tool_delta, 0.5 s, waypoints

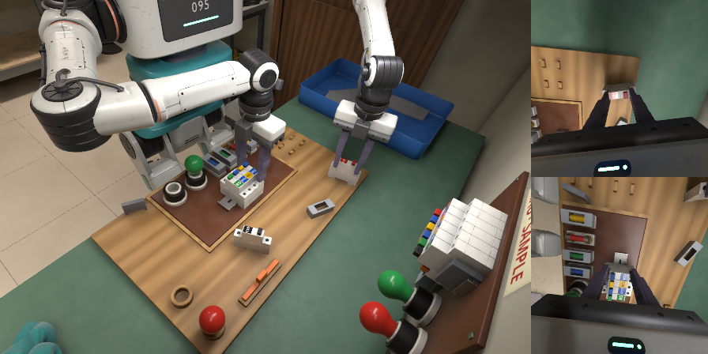R 6 529 507, 0 100 0, 78 0 -63, 53. L 255 537 549, 0 100 0, 91 -1 -42, 44. Base. Camera 613, 6 74 67, 100 -8 0

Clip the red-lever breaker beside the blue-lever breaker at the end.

R499501472500500502499 L496494478500500513490 B500500500
